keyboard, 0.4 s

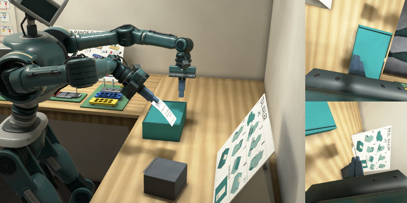R 8 557 1348, 77 60 -22, 59 -80 -14, 0. L 121 616 1559, -5 97 -25, -98 0 19, 0. Base. Camera 779, 0 38 92, 100 0 0

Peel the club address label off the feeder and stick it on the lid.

R> d7 w92 q2 j1
